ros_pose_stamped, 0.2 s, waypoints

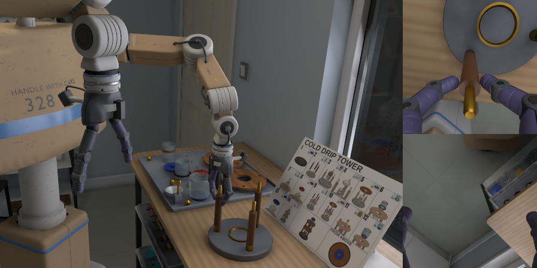R 365 -184 397, 0 0 -100, 0 100 0, 126, tips 0 -74 146, 0 74 147. L 438 267 137, 0 0 -100, 79 -61 0, 23, tips 0 20 146, 0 -20 146. Base. Camera 751 -694 687, -35 88 -33, 92 38 5
right_pose: {position: {x: 0.3654, y: -0.1838, z: 0.3975}, orientation: {x: 0.000, y: -1.000, z: 0.000, w: 0.001}}
right_gripper: {position: 0.1261}
right_thumb: {thumb_x: 0.0000, thumb_y: -0.0744, thumb_z: 0.1461}
right_index: {index_x: 0.0000, index_y: 0.0736, index_z: 0.1467}
left_pose: {position: {x: 0.4376, y: 0.2665, z: 0.1370}, orientation: {x: 0.897, y: 0.442, z: -0.002, w: 0.001}}
left_gripper: {position: 0.0232}
left_thumb: {thumb_x: 0.0000, thumb_y: 0.0198, thumb_z: 0.1458}
left_index: {index_x: 0.0000, index_y: -0.0199, index_z: 0.1462}
base: {forward: 0.0000, left: 0.0000, turn_left: 0.000}

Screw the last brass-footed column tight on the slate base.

right_pose: {position: {x: 0.3657, y: -0.1837, z: 0.3973}, orientation: {x: 0.000, y: -1.000, z: 0.000, w: 0.000}}
left_pose: {position: {x: 0.4381, y: 0.2667, z: 0.1369}, orientation: {x: 0.901, y: 0.434, z: -0.003, w: 0.000}}
left_gripper: {position: 0.0265}
left_thumb: {thumb_x: 0.0000, thumb_y: 0.0222, thumb_z: 0.1459}
left_index: {index_x: 0.0000, index_y: -0.0205, index_z: 0.1461}
base: {forward: 0.0006, left: -0.0005, turn_left: 0.000}
